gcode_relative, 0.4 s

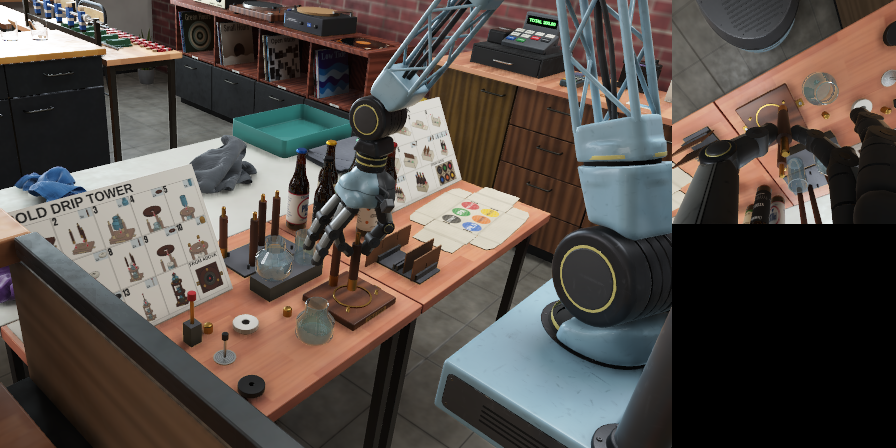R 548 -32 184, 1 2 -100, 46 89 2, 14, tips 0 -20 175, 30 95 176, 0 18 177, -30 95 176. Base. Camera -95 791 772, 58 -67 -46, -72 -69 10

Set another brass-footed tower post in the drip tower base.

G91 G1 X-0.1 Y0.1 Z-17.0 A0.4 B-0.2 C-0.1 S0.0
